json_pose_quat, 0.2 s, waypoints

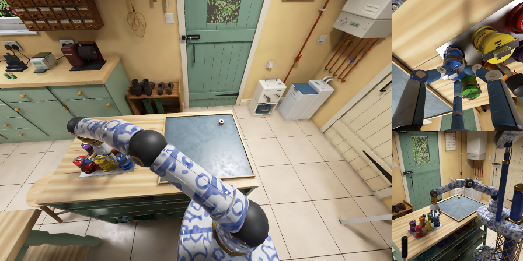R 406 524 123, 11 -3 -99, 85 52 8, 31, tips 0 -24 147, 20 12 147, -21 12 146. Base. Head -4 50. Camera 17 146 743, 64 -5 -77, -8 -100 0
{"arm": {"position": [0.406, 0.524, 0.123], "rotation": [0.057, 0.487, 0.871, 0.012], "gripper": 0.031, "thumb": [0.000, -0.024, 0.147], "index": [0.020, 0.012, 0.147], "middle": [-0.021, 0.012, 0.146]}, "base": [0.000, 0.000, 0.000], "head": [-0.077, 0.871]}

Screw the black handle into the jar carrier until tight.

{"arm": {"position": [0.407, 0.520, 0.147], "rotation": [0.057, 0.480, 0.875, 0.013], "gripper": 0.048, "thumb": [0.000, -0.033, 0.147], "index": [0.028, 0.016, 0.147], "middle": [-0.029, 0.016, 0.146]}}
